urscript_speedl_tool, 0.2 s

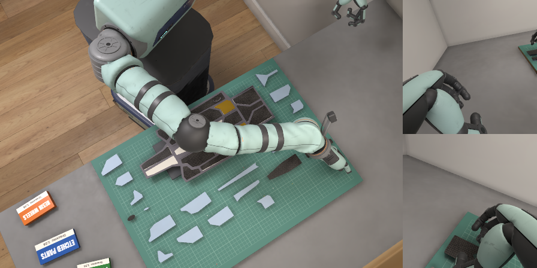R 396 976 206, 41 87 28, 56 0 -83, 26, tips 13 13 90, 13 66 92, 5 37 62. L 417 882 590, -27 86 -42, -85 0 53, 15, tips 14 -20 90, 14 -59 92, 6 -37 62. Base. Camera 1016, 0 96 27, 100 0 0

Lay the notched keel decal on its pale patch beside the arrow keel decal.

speedl(in_tool([-0.030, -0.002, 0.052, 0.01, 0.00, -0.02]), a=5) # right
rq_move(172) # right
set_thumb([0.000, 0.000, 0.000]) # right
set_index([0.000, 0.000, 0.000]) # right
set_middle([0.000, 0.000, 0.000]) # right
speedl(in_tool([0.000, 0.000, 0.000, 0.00, 0.00, 0.00]), a=5) # left
rq_move(208) # left
set_thumb([0.000, 0.000, 0.000]) # left
set_index([0.000, 0.000, 0.000]) # left
set_middle([0.000, 0.000, 0.000]) # left
set_base([0.000, 0.000, 0.00])
